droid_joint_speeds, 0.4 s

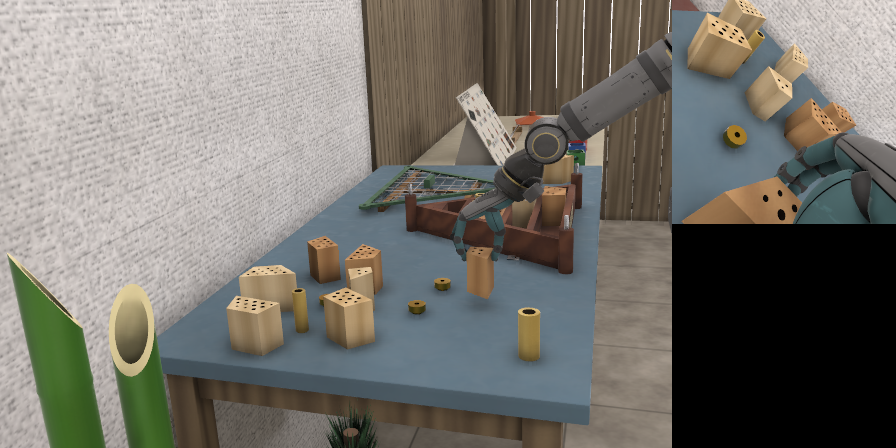R joints -85 52 -60 107 52 19 4, 484 247 89, 0 0 -100, 100 -4 0, 34, tips 13 16 104, 20 62 105, 6 62 105. Torso joints 584. Base. Camera 290 1367 491, 35 -89 -28, -93 -35 -8

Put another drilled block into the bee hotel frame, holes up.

[1.10, -0.60, 0.59, 0.13, -0.05, -0.25, -0.94, 0.76, 0.000, 0.000, 0.000, 0.000, 0.000, 0.000, 0.000, 0.000, 0.000, 0.000, 0.000, 0.000, 0.000]
